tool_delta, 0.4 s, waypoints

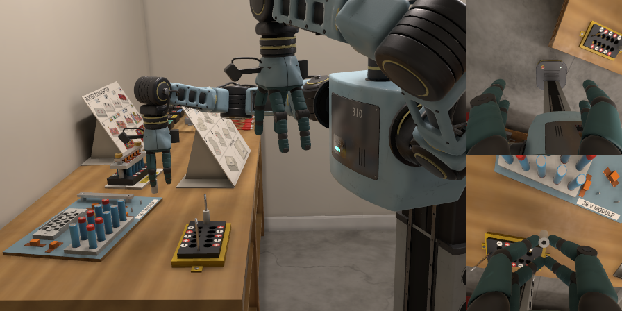R -200 385 1159, -1 100 1, -12 -1 99, 10, tips 19 -13 130, 19 13 130, -19 6 128, -19 -6 128. L 70 203 822, 0 100 0, -26 0 97, 112, tips 19 66 131, 19 -66 131, -19 -66 131, -19 66 131. Base. Camera 1390, -1 28 96, 100 5 0

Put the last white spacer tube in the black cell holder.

R415344492501499500490t500509496i500486494m500493497r500507497 L500499500500500500500 B500500500
